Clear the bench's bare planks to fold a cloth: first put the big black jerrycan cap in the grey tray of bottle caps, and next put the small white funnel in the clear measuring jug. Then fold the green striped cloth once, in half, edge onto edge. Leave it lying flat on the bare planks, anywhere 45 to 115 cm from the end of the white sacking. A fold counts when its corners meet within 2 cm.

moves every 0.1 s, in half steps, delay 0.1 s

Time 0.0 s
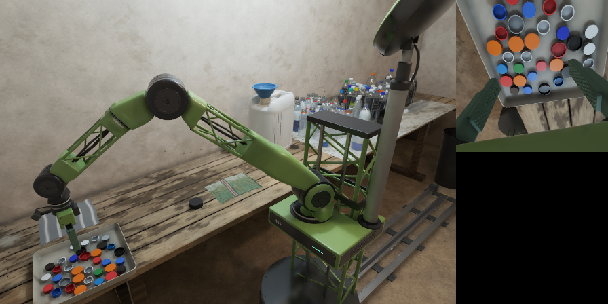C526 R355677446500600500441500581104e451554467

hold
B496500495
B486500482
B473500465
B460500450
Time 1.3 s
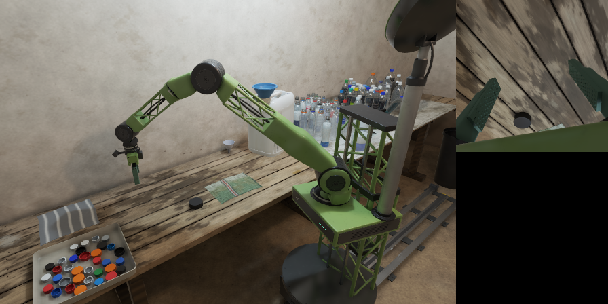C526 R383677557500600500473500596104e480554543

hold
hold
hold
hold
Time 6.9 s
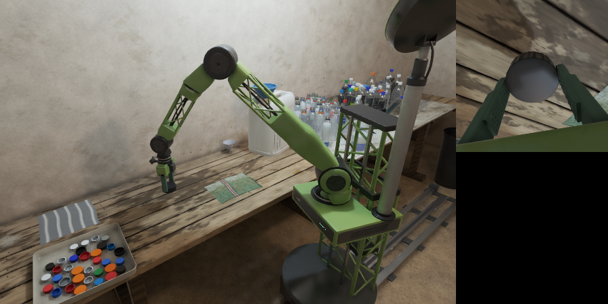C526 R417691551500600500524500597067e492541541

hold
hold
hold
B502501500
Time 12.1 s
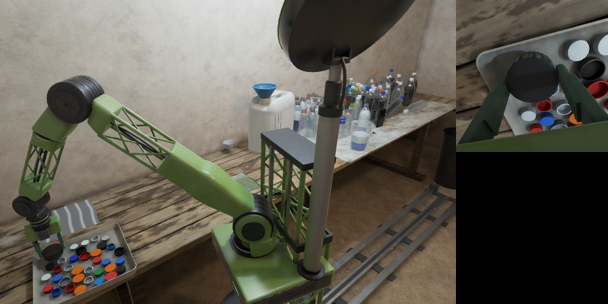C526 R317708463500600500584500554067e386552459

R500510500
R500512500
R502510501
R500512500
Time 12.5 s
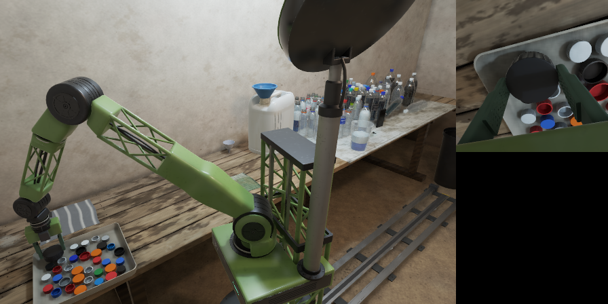C526 R317710463500600500584500554067e384553459

R500512500
R500500500
hold
hold
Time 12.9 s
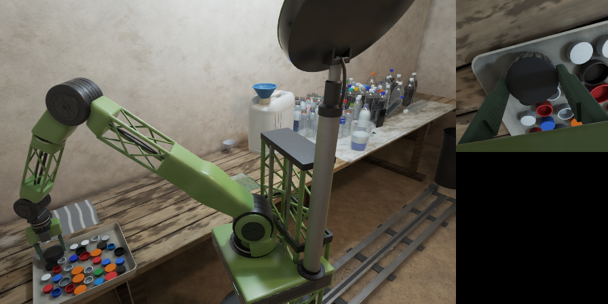C526 R317710463500600500584500554067e384553459

hold
hold
hold
hold
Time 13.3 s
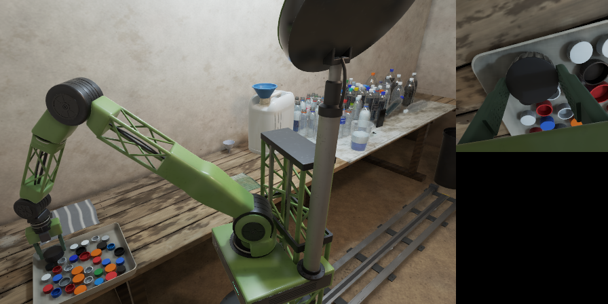C526 R317710463500600500584500554067e384553459

R496498501
R491500501
R493504502
R497510501
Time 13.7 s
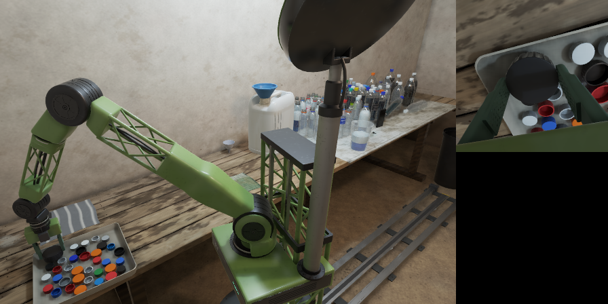C526 R316711463500600500584500554067e384554459

R500510500
R500510500
R502510501
R500510500
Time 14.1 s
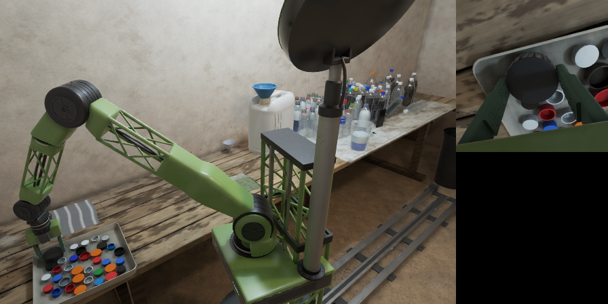C526 R316713463500600500584500554067e382555460

R500510500
R500500500
hold
hold
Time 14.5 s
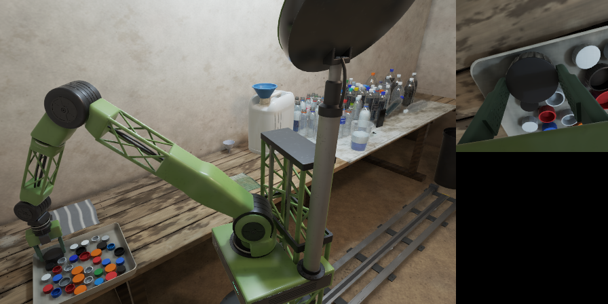C526 R316713463500600500584500554067e382556460

hold
hold
hold
R500500500500500500514
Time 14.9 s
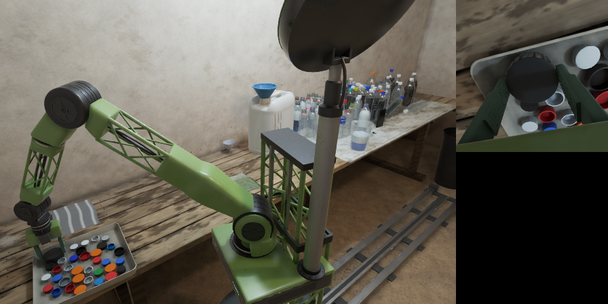C526 R316713463500600500584500554067e382556460

hold
hold
hold
R500496500
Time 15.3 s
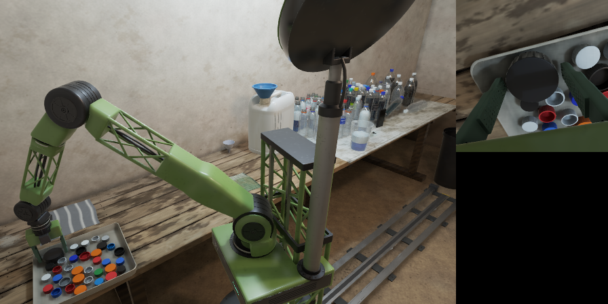C526 R316713463500600500584500554081e382556460

R503474499
R511446499500496500500
R534432498500486500500
R560436496500476500500
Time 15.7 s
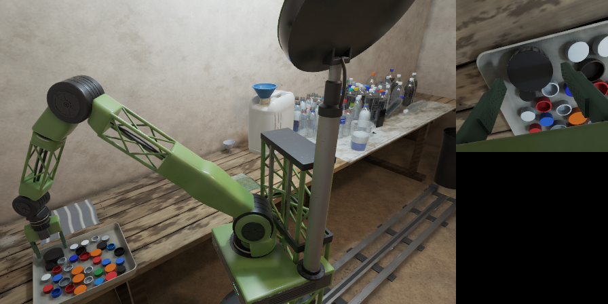C526 R319704463500600500582500557081e388548459

R579448496500468500500
R588458495500464500500
R590466496500464500500
R588468495501464498500
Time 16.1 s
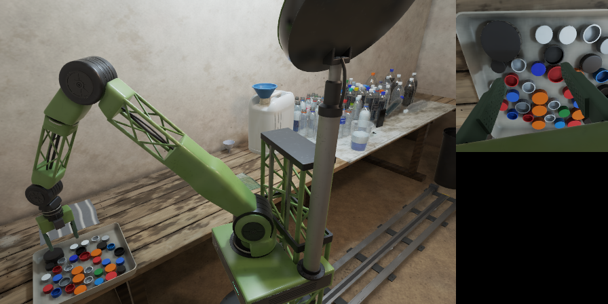C526 R337694462499600500565501576081e402535459

R590468496501464498500
R590468496499462497500
R590466496498462499500
R585470496500464500500
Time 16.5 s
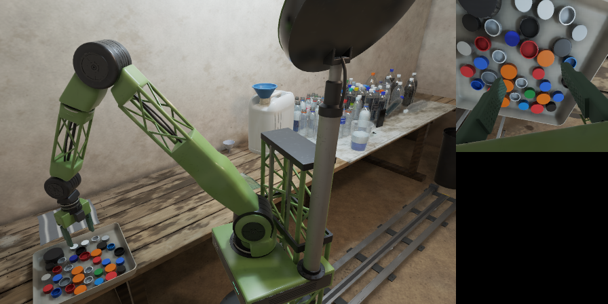C526 R356687461499600499541501591081e415524458

R577472496501470498500
R563478495501476498500
R537488497501484498500
hold
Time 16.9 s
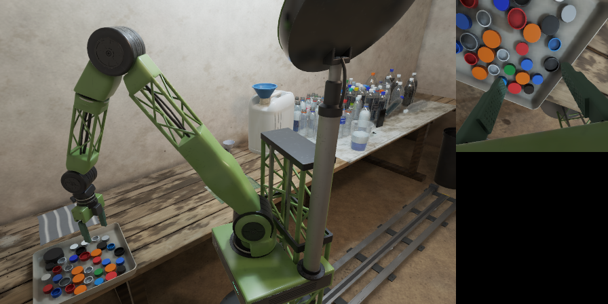C526 R370683460500600500523500597081e425518457

hold
R500500500
hold
B499500496
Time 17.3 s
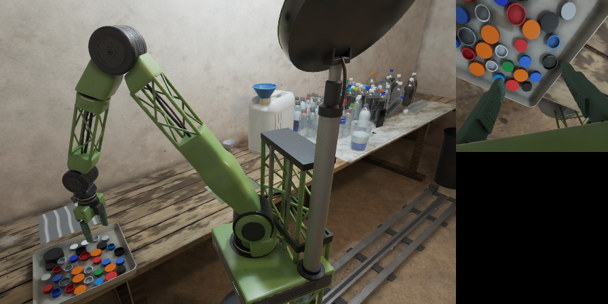C526 R370683460500600500523500597081e425518457

B497499489
B495498481
B493498472
B491498464
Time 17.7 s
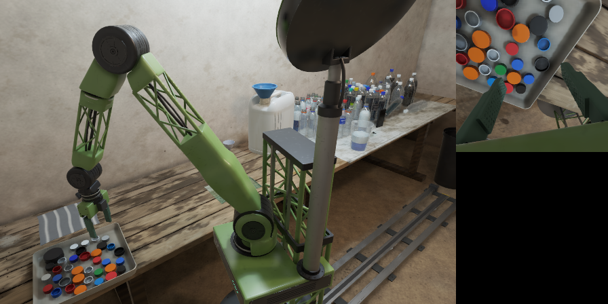C526 R372683472500600500529500596081e426518464

B489496456
B487495449
B485494443
B484492437
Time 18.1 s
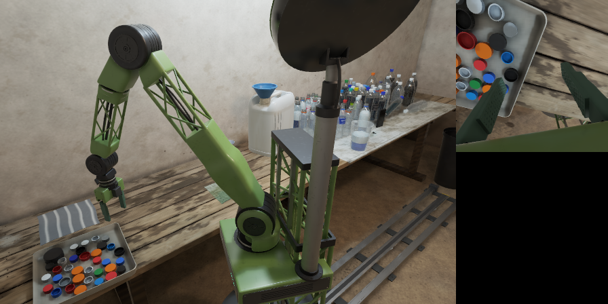C526 R380683497500600500542500591081e433518483

B483491431
B482490426
B481488423
B480486421
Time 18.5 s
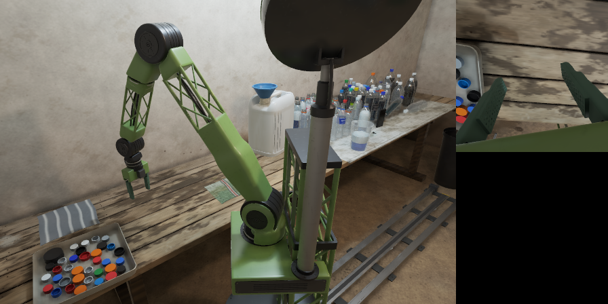C526 R398683535500600500561500579081e447518510

B481484419
B482482417
B483482416
B484481417
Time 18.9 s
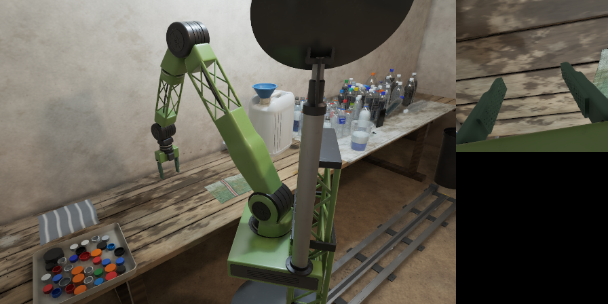C526 R428683576500600500578500562081e470518539

B485480419
B487480421
B489480425
B491481429
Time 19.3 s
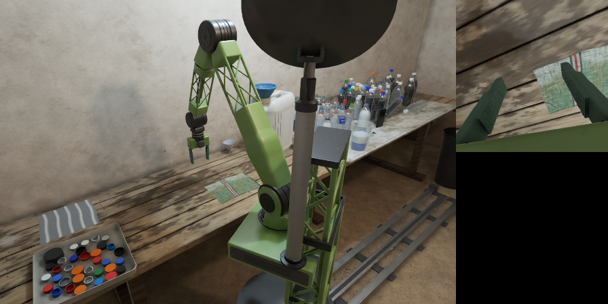C526 R469683612500600500592500539081e496518563

B493483433
B495484439
B496486445
B496487452
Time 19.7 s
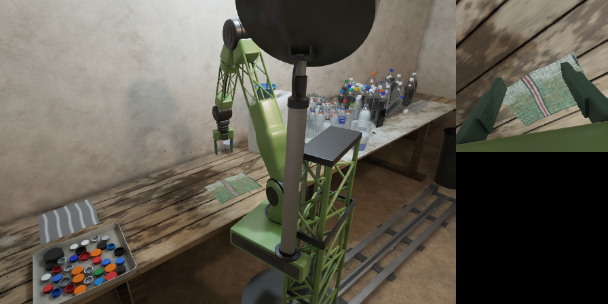C526 R496683629500600500597500524081e519518579

B498489459
B499492467
B499494475
B499496484
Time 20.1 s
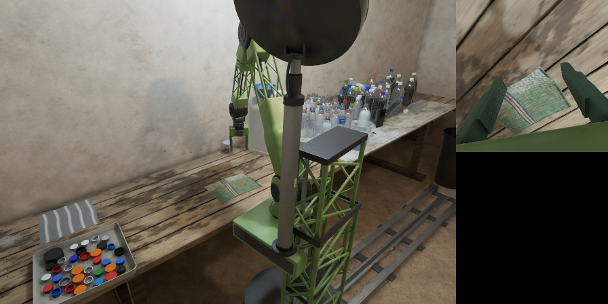C526 R514682638500600500599500514081e532518585

B500498492
hold
hold
hold
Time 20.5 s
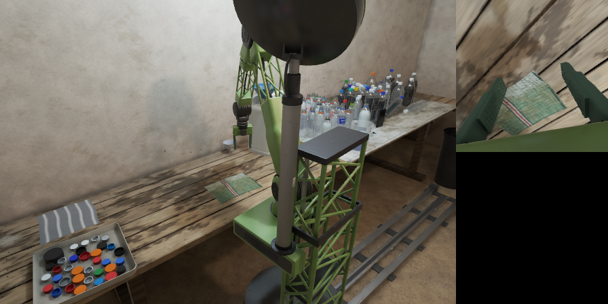C526 R517683639500600500599500512081e533518586

hold
R491500529502492501520
R480500556506484502500
R472502579508480502500
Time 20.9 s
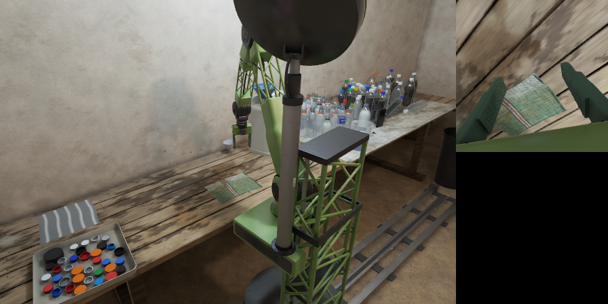C526 R514683647499600502598500520096e533519589

R468500591510476501500
R466502598510474501500
R463500600510474501500
R463500600510472501500
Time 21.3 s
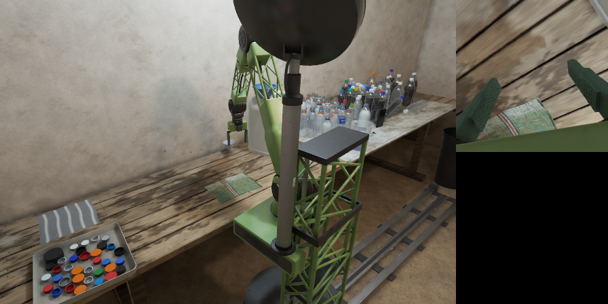C526 R508683665498600508593499536101e530525597

R463500600510472501500
R467500594510474501500
R470500587511478499500
R475500572511482499500
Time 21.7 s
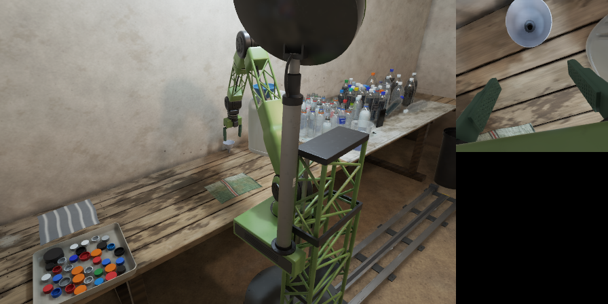C526 R500683687496599515584496554101e527532605

R480500555508486501500
R491500529504492501500
R497502510
hold
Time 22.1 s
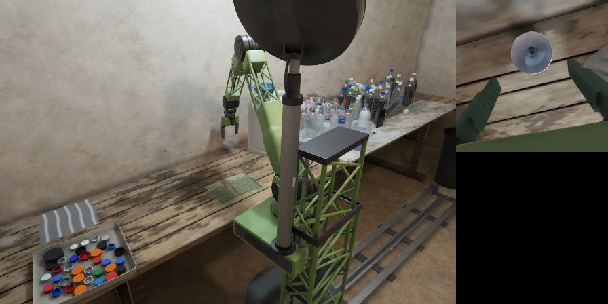C526 R498683693494598517581495559101e526535608

hold
R496522513
R492544525
R489562528
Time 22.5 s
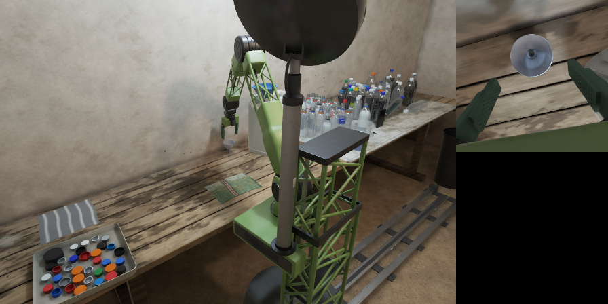C526 R497687696494598517581495559101e524539612

R491560522503500499500
R495554515
R497542510
R499522504
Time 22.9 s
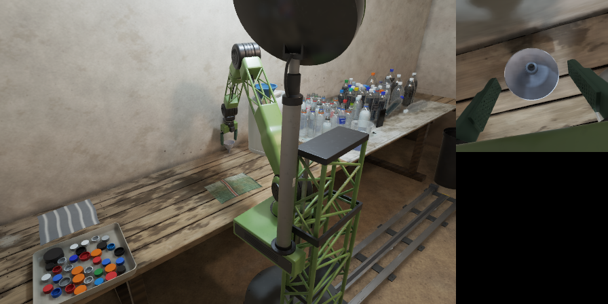C526 R496699699495598517581494558101e522547619

hold
hold
hold
R500500500500500500470
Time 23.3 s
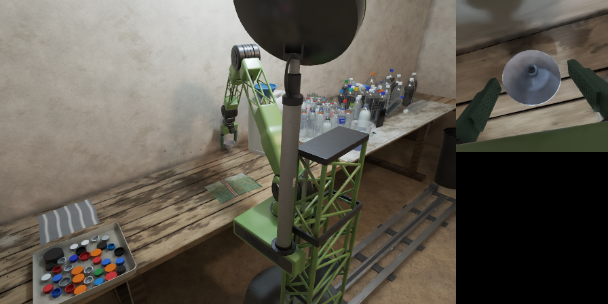C526 R495700699495598518581494559101e521547619

hold
hold
hold
hold
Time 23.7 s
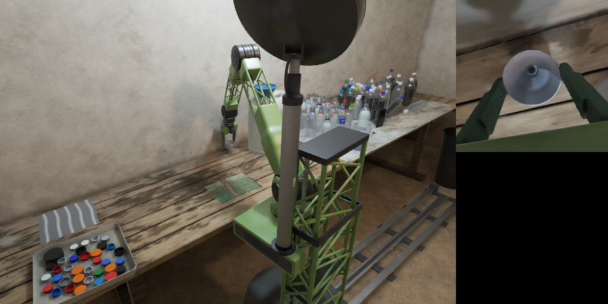C526 R495700699495598518581494559077e521547619

hold
R500496500
R501472498500500500494
R502444494
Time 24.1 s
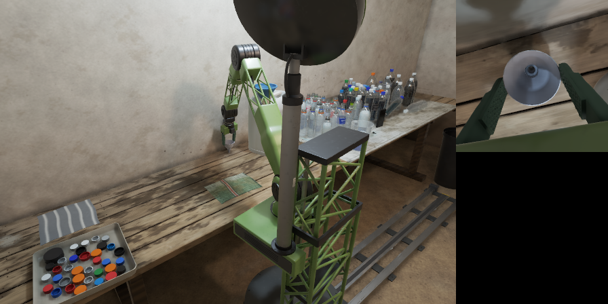C526 R495696699495598518581494558076e522546618

R506420481
R512416464496500499500
R521420442
R526432426494500500500
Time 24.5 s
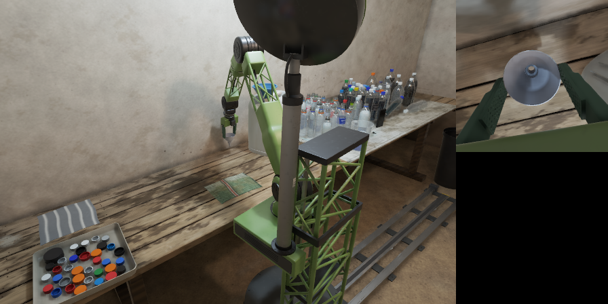C526 R499679689495599516581494559075e526533606

R527440418494500500500
R527444416494500498500
R528444414494500498500
R530444415492500498500
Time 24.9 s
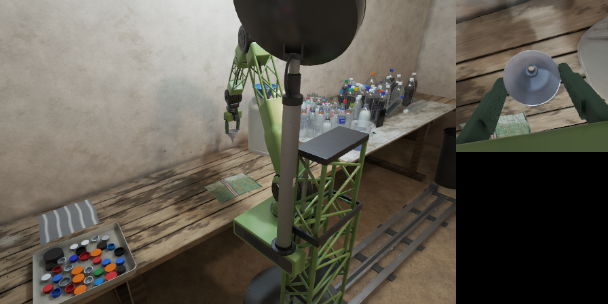C526 R505666671496599513581496559075e531521590

R530446415492500498500
R528446414492500498500
R528444414494500498500
R528444414494500498500
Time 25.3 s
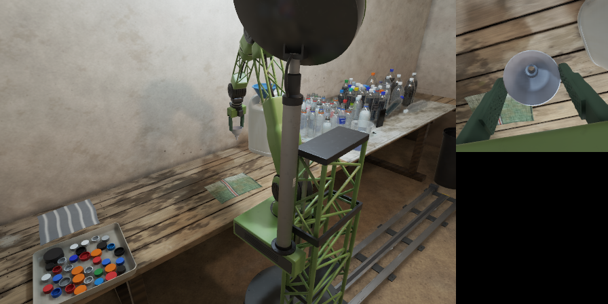C526 R511654653497600509581497559075e537510573

R530444415494500498500
R530444415492500498500
R528444414492500498500
R527444416494500498500
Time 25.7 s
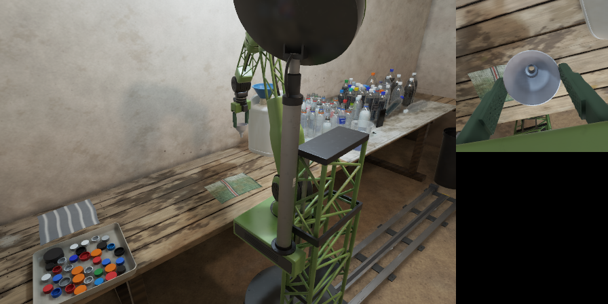C526 R516644637498600505581498559075e543501554

R527444416494500498500
R529446419494500500500
R524452428494500500500
R519462443494500498500
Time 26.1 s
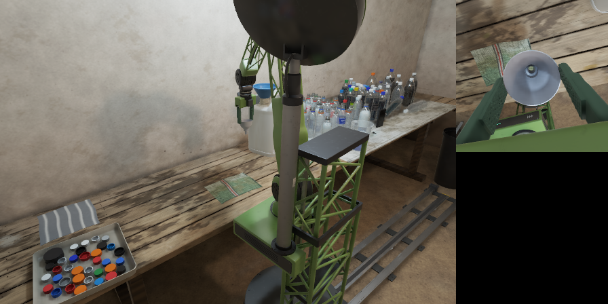C526 R522631618499600501581500559075e550495534

R511478468
hold
hold
hold
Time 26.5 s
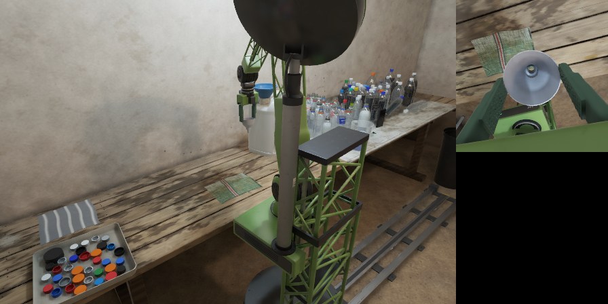C526 R523630615500600500581500559075e551494529

hold
R500490500e500490500
R500474500e500474500
R500458500e501460498
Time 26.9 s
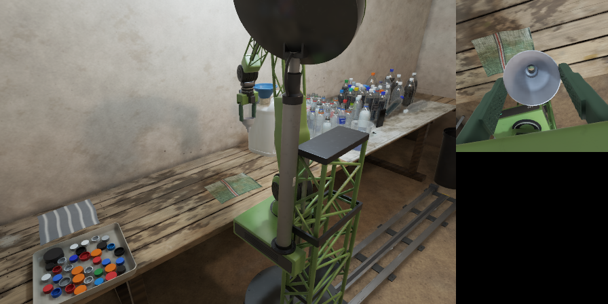C526 R523626615500600500581500559075e551492529

R499450502e501456496
R500450500e501456496
R500454500e501458498
R500458500e500458500
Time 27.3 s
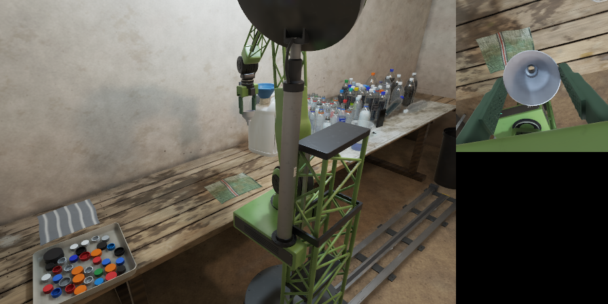C526 R523616615500600500581500559075e552482528

R500464500e499458504
R500476500e497464510
R500492500
hold
